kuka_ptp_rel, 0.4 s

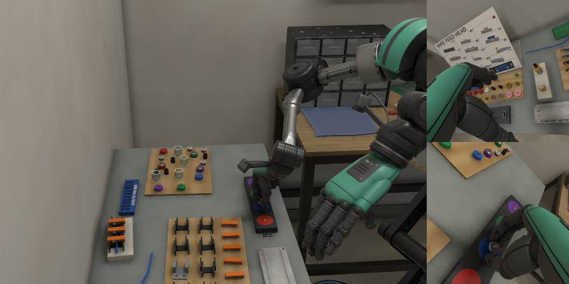R joints 56 54 -75 110 -133 115 -27, 398 -299 35, 1 0 -100, -18 -98 0, 17, tips 16 29 124, 24 62 126, 7 60 125, -10 43 56, -22 42 51. L joints 66 34 -32 101 42 -103 34, 564 191 322, 0 0 -100, -100 0 0, 96, tips 15 12 123, 21 -106 124, 4 -106 125, -13 -107 122, -28 -104 102. Torso joints 283. Base. Camera 1029 693 827, -39 -79 -47, -90 44 0

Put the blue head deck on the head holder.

R: PTP_REL {A1 13.88, A2 -2.91, A3 -11.79, A4 -16.98, A5 32.39, A6 -4.95, A7 36.68}
R: GRIP(2.1)
R: SET_thumb({thumb_x -1.6, thumb_y 0.3, thumb_z 0.0})
L: PTP_REL {A1 0.20, A2 -0.09, A3 -0.02, A4 0.06, A5 -0.01, A6 -0.21, A7 0.07}
SET_torso({t1 -0.9})
